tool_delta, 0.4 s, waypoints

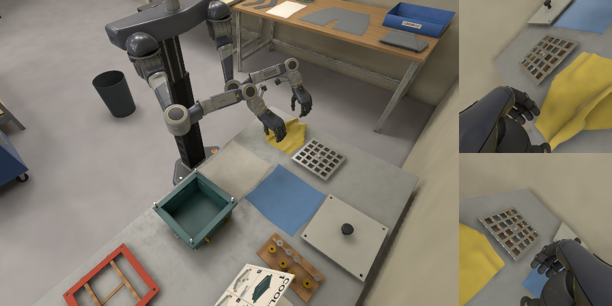R 161 775 757, 7 100 -4, 87 -8 -49, 45, tips 14 16 124, 21 77 126, 4 76 126, -13 77 122, -28 79 109. L 314 835 974, 0 100 0, -53 0 85, 45, tips 15 -17 124, 21 -77 125, 4 -76 125, -13 -76 122, -28 -79 109. Base. Camera 916, -4 76 65, 100 5 0

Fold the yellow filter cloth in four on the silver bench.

R493506501509500487501t500500500i500500500m500501500r500501500l500500500 L519513442500500500501t500500500i500500500m500500501r500499500l500499500 B500500500
